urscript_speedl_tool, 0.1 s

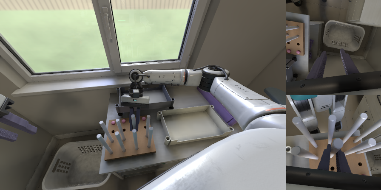R -44 454 230, -7 84 -54, -99 -1 11, 16. L -416 324 144, -2 100 9, -90 2 -43, 44. Base. Head -25 44. Camera 1368, 0 69 72, 100 0 0

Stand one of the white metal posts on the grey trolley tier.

speedl(in_tool([0.083, -0.017, -0.194, -0.05, -0.02, 0.13]), a=5) # right
rq_move(255) # right
speedl(in_tool([0.000, 0.000, 0.000, 0.00, 0.00, 0.00]), a=5) # left
rq_move(168) # left
set_base([0.000, 0.000, 0.00])
set_head([0.00, 0.00])
